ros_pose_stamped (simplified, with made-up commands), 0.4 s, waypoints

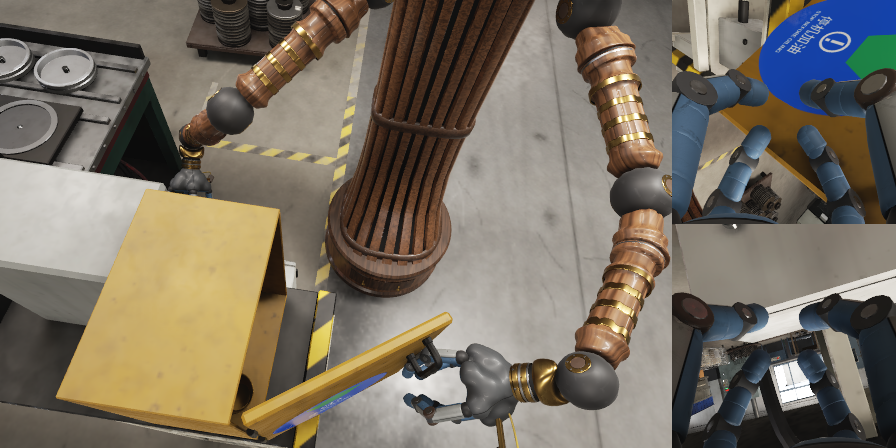R 423 -729 755, 78 7 -62, 52 48 70, 44, tips 0 -32 179, 31 0 178, 0 32 179, -32 0 179. L 900 -49 1181, 4 -73 -69, 81 -38 45, 44, tips 0 32 179, 32 0 179, 0 -32 179, -31 0 179. Camera 1051 -245 2011, -49 0 -87, -14 99 7
right_pose: {position: {x: 0.4231, y: -0.7295, z: 0.7546}, orientation: {x: 0.446, y: 0.783, z: 0.246, w: 0.357}}
right_gripper: {position: 0.0444}
right_thumb: {thumb_x: 0.0000, thumb_y: -0.0319, thumb_z: 0.1787}
right_index: {index_x: 0.0312, index_y: 0.0000, index_z: 0.1784}
right_middle: {middle_x: 0.0001, middle_y: 0.0320, middle_z: 0.1788}
right_ring: {ring_x: -0.0319, ring_y: 0.0003, ring_z: 0.1787}
left_pose: {position: {x: 0.9002, y: -0.0488, z: 1.1814}, orientation: {x: 0.815, y: 0.423, z: -0.164, w: 0.360}}
left_gripper: {position: 0.0438}
left_thumb: {thumb_x: 0.0000, thumb_y: 0.0318, thumb_z: 0.1785}
left_index: {index_x: 0.0316, index_y: 0.0000, index_z: 0.1787}
left_middle: {middle_x: 0.0000, middle_y: -0.0316, middle_z: 0.1787}
left_ring: {ring_x: -0.0315, ring_y: 0.0002, ring_z: 0.1786}

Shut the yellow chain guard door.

right_pose: {position: {x: 0.4352, y: -0.7264, z: 0.8500}, orientation: {x: 0.472, y: 0.748, z: 0.286, w: 0.370}}
right_gripper: {position: 0.0441}
right_thumb: {thumb_x: 0.0000, thumb_y: -0.0313, thumb_z: 0.1788}
right_index: {index_x: 0.0314, index_y: 0.0000, index_z: 0.1784}
right_middle: {middle_x: 0.0000, middle_y: 0.0315, middle_z: 0.1784}
right_ring: {ring_x: -0.0318, ring_y: 0.0001, ring_z: 0.1795}
left_pose: {position: {x: 0.8434, y: -0.0910, z: 1.1826}, orientation: {x: 0.815, y: 0.414, z: -0.175, w: 0.367}}
left_gripper: {position: 0.0441}
left_thumb: {thumb_x: 0.0000, thumb_y: 0.0324, thumb_z: 0.1779}
left_index: {index_x: 0.0320, index_y: 0.0000, index_z: 0.1788}
left_middle: {middle_x: 0.0000, middle_y: -0.0320, middle_z: 0.1788}
left_ring: {ring_x: -0.0320, ring_y: 0.0000, ring_z: 0.1788}
